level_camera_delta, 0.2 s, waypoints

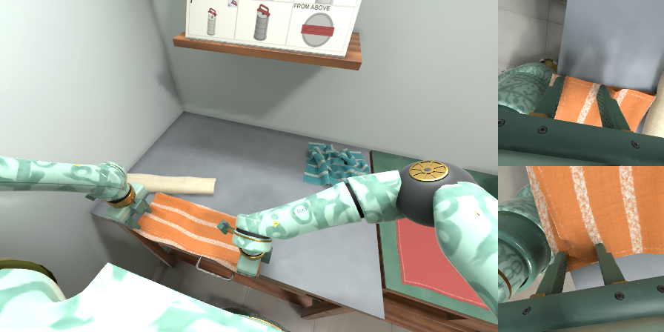R 11 596 152, 1 100 0, 31 0 95, 42. L -347 596 282, 0 100 0, 31 0 95, 47. Base. Head 18 50. Camera 1391, 0 77 64, 100 0 0

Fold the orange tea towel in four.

R500501499500500500501 L499502499500500500501 B500500500
